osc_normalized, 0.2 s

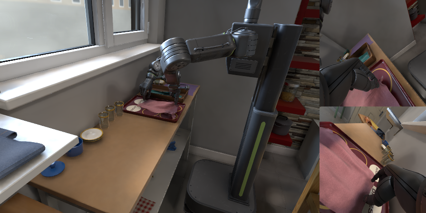R 552 81 45, 6 2 -100, 16 99 2, 24, tips 12 14 105, 13 65 105, 5 37 63, -8 34 55, -18 33 50. L 360 85 52, 0 0 -100, -10 99 0, 0, tips 12 -31 106, 14 -42 105, 5 -38 53, -8 -36 47, -18 -35 43. Base. Camera 114 1102 514, 29 -86 -43, -94 -34 5

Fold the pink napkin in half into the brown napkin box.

[0.000, 0.000, 0.000, -0.005, 0.002, -0.004, 0.30, 0.000, 0.000, 0.000, 0.000, 0.000, 0.000, 0.000, 0.000, 0.000, 0.000, 0.000, 0.000, 0.000, 0.000, 0.000, -0.001, 0.005, -0.003, 0.000, 0.000, 0.000, 0.99, 0.000, 0.000, 0.000, 0.000, 0.000, 0.000, 0.000, 0.000, 0.000, 0.000, 0.000, 0.000, 0.000, 0.000, 0.000, 0.000, 0.000, 0.000]
